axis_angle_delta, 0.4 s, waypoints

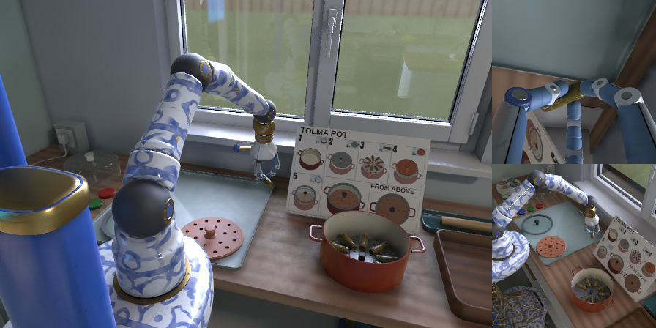R 640 -87 101, 17 3 -99, 97 -20 16, 18, tips 0 -17 147, 14 8 146, -16 9 147. Base. Camera -427 -357 702, 85 27 -45, 30 -95 1

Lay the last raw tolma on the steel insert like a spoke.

position: -9.1 -11.3 2.7; rotation: 0.08 0.05 -1.00 25.2; gripper: 0.4; thumb: 0.0 0.2 -0.1; index: -0.2 -0.1 -0.1; middle: 0.3 -0.1 -0.1
base: 0.0 0.0 0.0
